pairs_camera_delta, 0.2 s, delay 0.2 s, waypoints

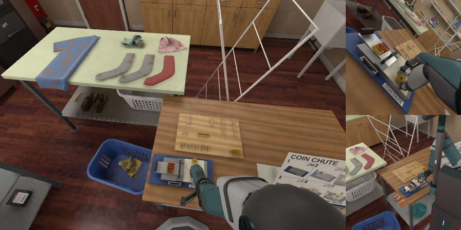R 99 297 715, 0 57 82, -5 -82 57, 9, tips 5 28 125, 24 59 126, 7 45 71. Base. Head 85 55. Camera 825, 0 -57 -82

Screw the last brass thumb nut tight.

position x=+0 y=-1 z=-1 rotation rx=+0.0 ry=-0.1 rz=-0.5 grip=-9 thumb thumb_x=+14 thumb_y=+14 thumb_z=-4 index index_x=-6 index_y=-11 index_z=-5 middle middle_x=+0 middle_y=+0 middle_z=+0 | base forward=+0 left=+0 turn_left=+0.0 | head pan=-0.1 tilt=+0.0
